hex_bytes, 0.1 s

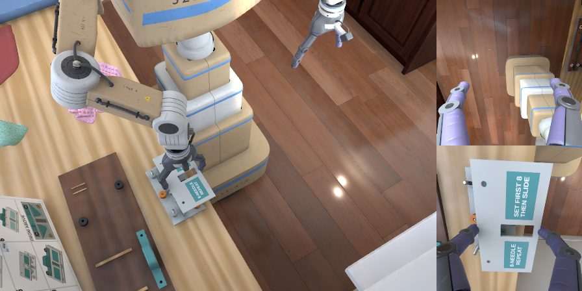R -107 996 482, 1 100 0, 86 -1 51, 93, tips 0 -56 146, 0 54 147. L 261 807 758, 0 100 0, -87 0 -49, 126, tips 0 75 146, 0 -74 147. Base. Camera 1778, -1 86 50, 100 1 0

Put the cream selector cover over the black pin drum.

8037C480580080080060E800800800800800800800800800800800800000800800800800800800800800800
